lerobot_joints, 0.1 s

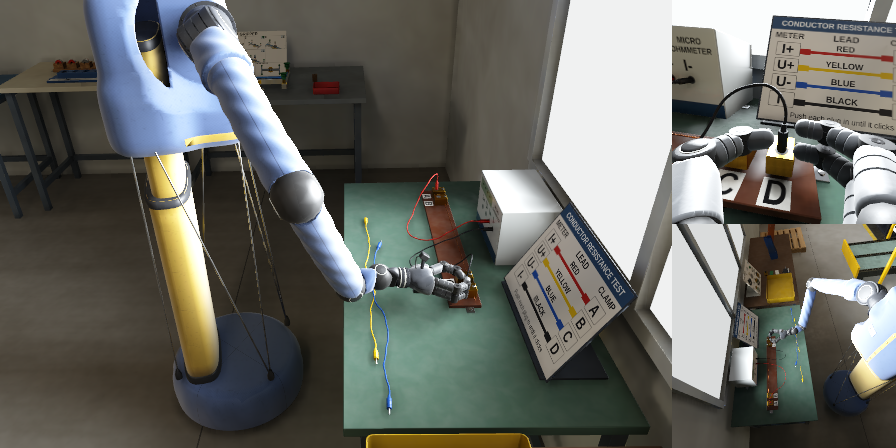R joints 33 63 -101 87 65 -22 160, 721 -597 66, 98 -12 -14, -12 -99 2, 23, tips 0 -23 158, 15 22 160, -15 22 160. Torso joints 926. Base. Camera 100 -1806 1066, 16 84 -52, 98 -21 -3
{"j1.pos": 33.2, "j2.pos": 63.0, "j3.pos": -101.4, "j4.pos": 86.9, "j5.pos": 64.9, "j6.pos": -22.4, "j7.pos": 160.5, "grip.pos": 15, "thumb_x.pos": 0.0, "thumb_y.pos": -23.1, "thumb_z.pos": 158.4, "index_x.pos": 15.2, "index_y.pos": 21.9, "index_z.pos": 159.7, "middle_x.pos": -15.2, "middle_y.pos": 22.3, "middle_z.pos": 159.6, "t1.pos": 926.2, "forward.pos": 0.0, "left.pos": 0.0, "turn_left.pos": 0.0}

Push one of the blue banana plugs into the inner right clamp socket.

{"j1.pos": 33.3, "j2.pos": 63.7, "j3.pos": -101.5, "j4.pos": 88.0, "j5.pos": 64.4, "j6.pos": -22.8, "j7.pos": 160.1, "grip.pos": 15, "thumb_x.pos": 0.0, "thumb_y.pos": -23.8, "thumb_z.pos": 158.5, "index_x.pos": 15.2, "index_y.pos": 22.8, "index_z.pos": 159.7, "middle_x.pos": -15.2, "middle_y.pos": 22.8, "middle_z.pos": 159.8, "t1.pos": 926.4, "forward.pos": 0.0, "left.pos": 0.0, "turn_left.pos": 0.0}
